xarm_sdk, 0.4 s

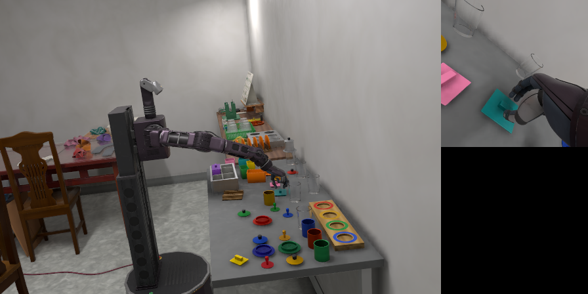R 672 -319 41, 3 -1 -100, 98 -19 3, 25, tips 12 20 105, 20 58 106, 5 58 105, -9 34 55, -18 32 50. Base. Camera 371 -2125 752, 2 97 -25, 99 -5 -11
arm.set_servo_cartesian([672.4, -319.3, 41.2, 178.3, 0.2, 79.2])
arm.set_gripper_position(269)
arm.move_thumb(12.5, 20.3, 104.5)
arm.move_index(19.5, 58.5, 105.5)
arm.move_middle(5.0, 58.3, 105.3)
arm.move_ring(-8.7, 34.3, 55.3)
arm.move_little(-18.1, 32.4, 49.8)
base.move(0.0, 0.0, 0.0)

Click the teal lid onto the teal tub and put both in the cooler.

arm.set_servo_cartesian([671.9, -319.6, 22.8, 177.9, 0.0, 79.3])
arm.set_gripper_position(95)
arm.move_thumb(12.6, 28.1, 104.5)
arm.move_index(19.6, 47.8, 105.6)
arm.move_middle(5.0, 49.3, 105.3)
arm.move_ring(-8.7, 34.3, 55.4)
arm.move_little(-17.4, 32.6, 49.3)
base.move(-0.1, 0.1, 0.0)
